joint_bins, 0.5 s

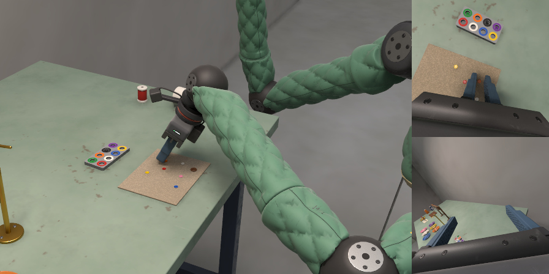R joints 20 50 48 128 -121 88 16, 540 -686 367, 98 -9 -18, -12 -98 -16, 110. L joints 77 3 -77 97 -122 86 48, 707 -321 24, 33 -29 -90, -66 -75 0, 18. Torso joints 473. Camera 1101 671 683, -39 -78 -50, -90 42 5

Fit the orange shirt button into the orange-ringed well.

128 128 128 128 128 128 128 255 127 128 127 128 127 127 128 34 128
